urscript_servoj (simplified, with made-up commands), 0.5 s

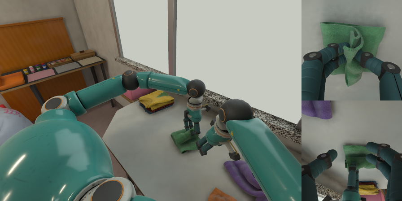R joints 118 98 -66 122 -73 75 76, 485 -239 128, 22 26 -94, -91 39 -10, 50, tips 0 -34 145, 12 33 146, -12 33 146. L joints 133 22 -80 64 -81 90 -43, 550 -104 58, 0 -1 -100, -40 -92 1, 5, tips 0 11 143, 12 -11 146, -12 -12 146. Torso joints 274. Base. Camera 106 -402 598, 49 67 -56, 77 -63 -8
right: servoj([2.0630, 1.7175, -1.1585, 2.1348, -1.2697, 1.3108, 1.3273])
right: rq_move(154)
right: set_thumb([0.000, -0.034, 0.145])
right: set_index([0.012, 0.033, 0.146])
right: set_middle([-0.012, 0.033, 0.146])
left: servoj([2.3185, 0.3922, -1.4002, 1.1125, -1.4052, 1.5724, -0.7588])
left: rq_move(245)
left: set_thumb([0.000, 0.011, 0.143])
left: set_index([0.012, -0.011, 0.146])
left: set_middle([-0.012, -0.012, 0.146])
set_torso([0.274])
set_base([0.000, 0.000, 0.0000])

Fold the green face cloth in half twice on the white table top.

right: set_index([0.012, 0.032, 0.146])
left: servoj([2.3439, 0.4567, -1.3794, 1.1221, -1.3840, 1.6183, -0.8002])
left: rq_move(255)
left: set_thumb([0.000, 0.004, 0.141])
left: set_index([0.012, -0.005, 0.143])
left: set_middle([-0.012, -0.006, 0.144])
